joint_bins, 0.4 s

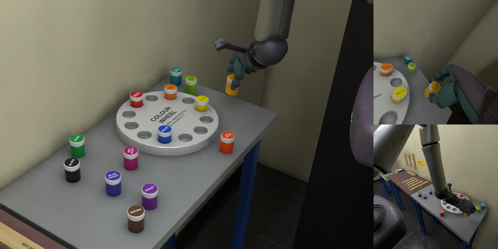R joints 10 54 -10 120 41 -41 17, 466 -235 965, 25 -14 -96, 34 -91 23, 27, tips 15 25 124, 24 67 125, 6 67 125, -10 41 58, -22 41 52. Torso joints 861. Camera 165 907 1612, 29 -78 -56, -92 -38 5

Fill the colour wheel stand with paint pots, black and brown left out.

102 146 120 77 203 150 71 32 128 128 128 128 128 128 128 128 128 128 129 127 128 128 128 128
